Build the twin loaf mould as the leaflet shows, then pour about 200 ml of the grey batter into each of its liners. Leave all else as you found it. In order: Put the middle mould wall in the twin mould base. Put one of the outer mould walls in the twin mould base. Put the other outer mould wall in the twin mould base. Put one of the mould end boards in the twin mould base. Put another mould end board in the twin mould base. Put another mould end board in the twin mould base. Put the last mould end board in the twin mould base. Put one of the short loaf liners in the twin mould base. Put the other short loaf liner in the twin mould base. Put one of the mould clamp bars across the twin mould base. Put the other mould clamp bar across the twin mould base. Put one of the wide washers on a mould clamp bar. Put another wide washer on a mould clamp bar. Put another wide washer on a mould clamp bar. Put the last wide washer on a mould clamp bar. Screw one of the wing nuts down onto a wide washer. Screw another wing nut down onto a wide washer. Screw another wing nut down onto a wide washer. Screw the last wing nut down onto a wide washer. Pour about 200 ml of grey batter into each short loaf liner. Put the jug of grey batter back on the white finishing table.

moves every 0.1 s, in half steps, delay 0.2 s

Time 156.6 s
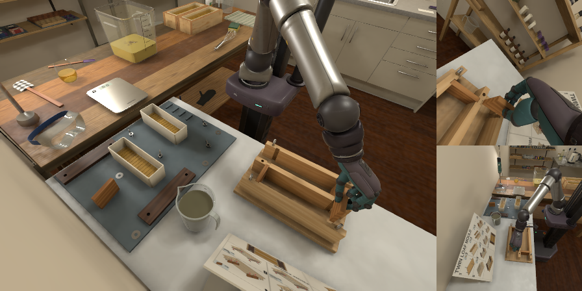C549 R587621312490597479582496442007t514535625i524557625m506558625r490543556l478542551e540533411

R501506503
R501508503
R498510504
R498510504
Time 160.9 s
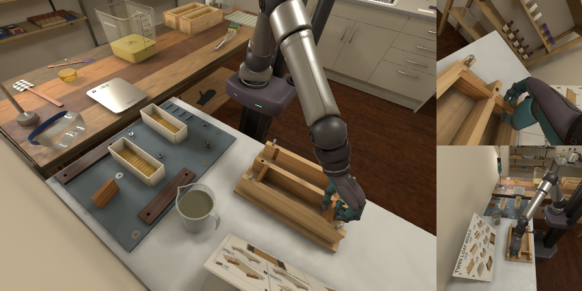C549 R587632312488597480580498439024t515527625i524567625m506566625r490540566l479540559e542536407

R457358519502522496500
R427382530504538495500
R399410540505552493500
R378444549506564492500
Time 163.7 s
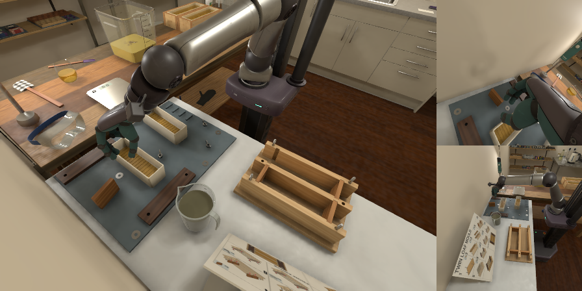C549 R446604331497598482400499507024t515527625i524567625m506566625r490540566l479540559e540538404

R418592489493542501500
R448608494495528502500
R468616498497518501500
R482608501
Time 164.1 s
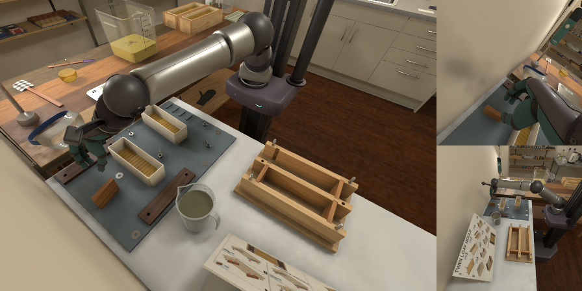C549 R427617328491597479407500538024t515527625i524567625m506566625r490540566l479540559e525559391

R492592503
R497562503
R501532503
hold
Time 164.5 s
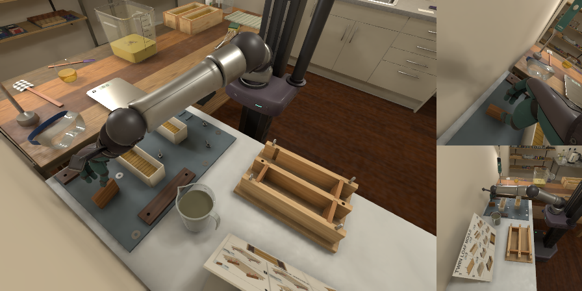C549 R425632328490597479409500542024t515527625i524567625m506566625r490540566l479540559e523566387

hold
hold
hold
R499514502498500499500
R499528502
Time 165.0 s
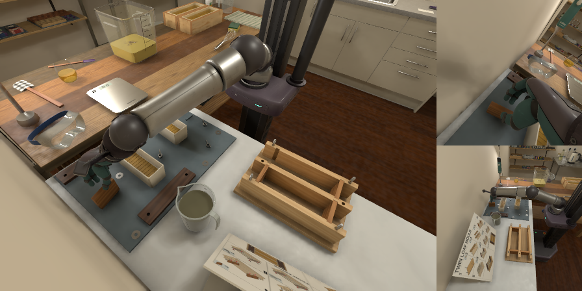C549 R425634328490597479409500542024t515527625i524567625m506566625r490540566l479540559e523567387

R499544502
R501548503
R501538503
R501522503
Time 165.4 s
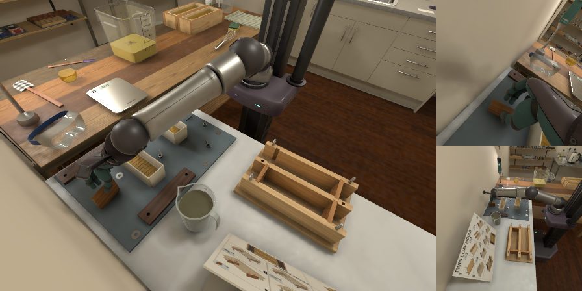C549 R425639328490597478409500542024t515527625i524567625m506566625r490540566l479540559e523569386

hold
hold
hold
hold
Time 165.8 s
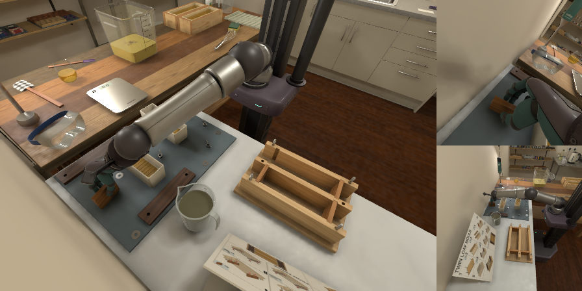C549 R425642328490597478409500542024t515527625i524567625m506566625r490540566l479540559e523570385

Rt500507500i500495500m500496500
hold
Rt500506500i500495500m500495500
Rt500506500i500495500m500495500
Rt500505500i500495500m500495500
Rt500502500i500495500m500495500
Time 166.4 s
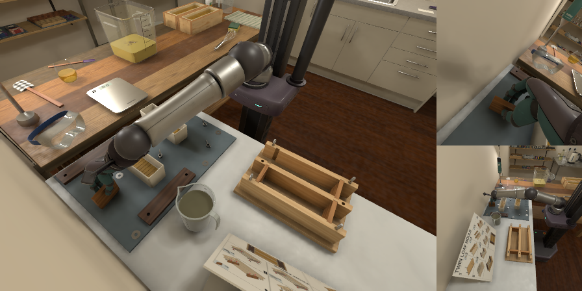C549 R425642328490597478409500542012t515534625i524561625m506561625r490540566l479540559e523570385

Rt501505498i499498499m500499499
Rt501512496i499497498m500497498r500500498l500500498
Rt502517494i498495498m500495497r500500497
Ri498493498l501500497
